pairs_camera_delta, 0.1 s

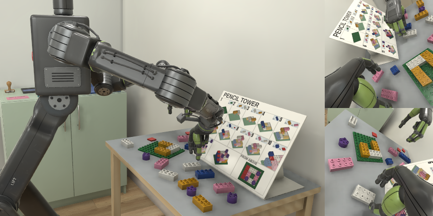R 126 174 1258, -3 97 25, -19 -25 95, 46, tips 15 17 125, 24 77 125, 6 77 125, -10 40 66, -21 39 60. L 74 24 1506, -2 97 26, -78 -17 60, 79, tips 15 0 124, 24 -93 125, 6 -94 125, -10 -40 66, -22 -39 60. Base. Camera 549, 3 -97 -26

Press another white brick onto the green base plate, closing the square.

R: position x=+4 y=+11 z=+1 rotation rx=+0.2 ry=-2.6 rz=-1.1 thumb thumb_x=+0 thumb_y=+0 thumb_z=+0 index index_x=+0 index_y=+1 index_z=+0 middle middle_x=+0 middle_y=+0 middle_z=+0 ring ring_x=+0 ring_y=+0 ring_z=+0 little little_x=+1 little_y=+0 little_z=+0 | L: position x=+3 y=-5 z=+7 rotation rx=+0.1 ry=+0.0 rz=-0.1 grip=-1 thumb thumb_x=+0 thumb_y=+0 thumb_z=+0 index index_x=+0 index_y=-1 index_z=+0 middle middle_x=+0 middle_y=+0 middle_z=+0 ring ring_x=+0 ring_y=+0 ring_z=+0 little little_x=+0 little_y=+0 little_z=+0 | base forward=+0 left=+0 turn_left=+0.0
